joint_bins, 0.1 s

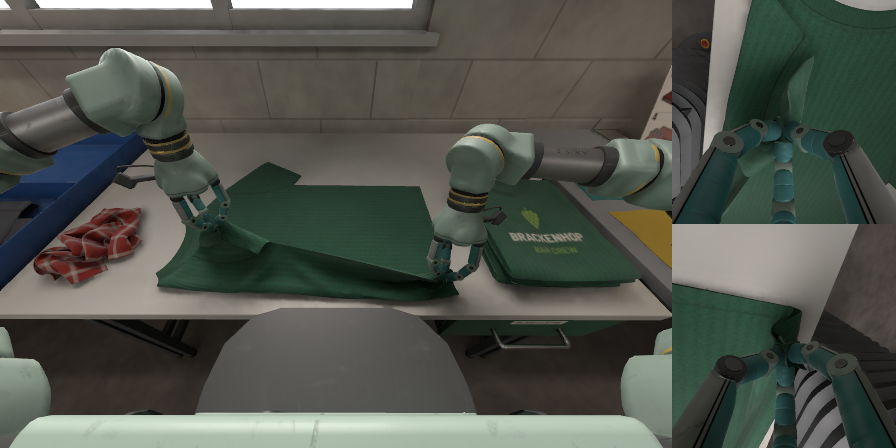R joints 99 50 -100 121 -104 112 47, 336 -230 877, -36 0 -93, -90 25 35, 2, tips 0 -6 147, 9 6 147, -7 6 146. L joints 98 53 -82 115 152 -130 -21, 414 260 951, -9 0 -100, 67 74 -6, 2, tips 0 7 147, 7 -6 147, -9 -6 147. Torso joints 264. Base. Head 0 49. Camera 103 0 1297, 66 0 -75, 0 -100 0

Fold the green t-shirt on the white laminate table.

127 126 126 124 128 129 125 86 128 128 128 128 128 128 128 128 128 124 122 125 113 130 125 122 85 128 128 128 128 128 128 128 128 128 128 128 128 128 128 128
